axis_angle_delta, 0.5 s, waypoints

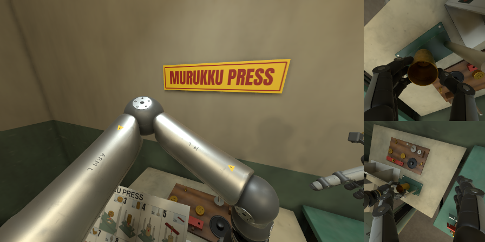R 515 -255 1145, 15 38 -91, 42 -86 -29, 126, tips 0 -75 145, 23 74 147, 0 74 147, -23 74 147. L 361 -37 909, 0 -1 -100, 61 79 -1, 52, tips 0 32 144, 23 -30 146, 0 -37 147, -23 -27 146. Base. Head 22 19. Camera 141 33 1416, 88 36 -32, 38 -93 0

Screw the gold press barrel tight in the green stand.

right position: 0.0 0.0 0.0; rotation: -0.70 -0.70 0.12 0.1
left position: 0.0 -0.2 0.0; rotation: 0.00 -0.01 -1.00 67.4; gripper: 3.7; thumb: 0.0 -2.9 -1.0; index: 0.0 1.6 -0.4; middle: 0.0 2.3 -0.5; ring: 0.0 1.2 -0.3
base: 0.0 0.0 0.0
